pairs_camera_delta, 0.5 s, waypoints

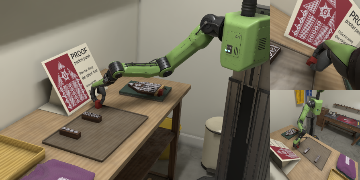R -192 56 1945, -4 92 39, -80 -26 53, 29, tips 15 25 124, 23 69 125, 6 69 125, -10 40 66. Base. Camera 854, 3 -92 -39

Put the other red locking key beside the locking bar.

position x=+0 y=+1 z=+1 rotation rx=+0.5 ry=-0.1 rz=+0.4 grip=-13 thumb thumb_x=+0 thumb_y=+6 thumb_z=+0 index index_x=+1 index_y=-5 index_z=+0 middle middle_x=+0 middle_y=-7 middle_z=+0 ring ring_x=+0 ring_y=+0 ring_z=+0 | base forward=+0 left=+0 turn_left=+0.0
